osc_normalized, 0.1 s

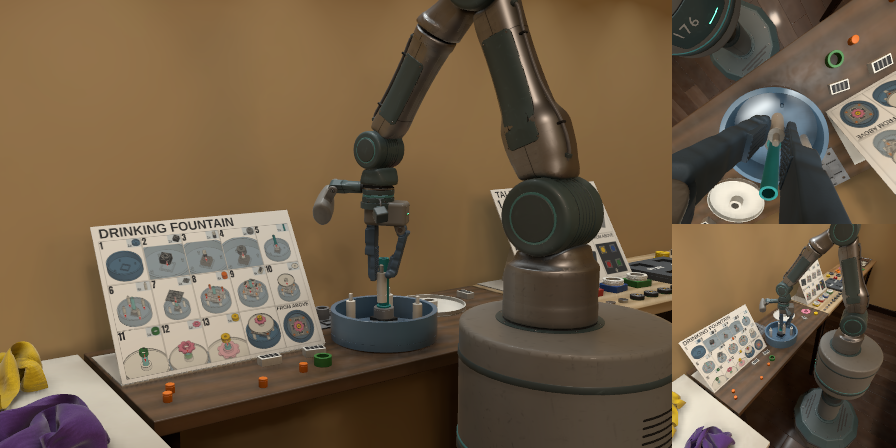R 414 13 152, 2 0 -100, 85 52 2, 18. Base. Camera -619 1073 470, 73 -67 -14, -68 -74 -1

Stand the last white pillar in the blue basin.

[-0.001, 0.012, -0.086, 0.001, 0.000, -0.005, 1.00, 0.000, 0.000, 0.000]
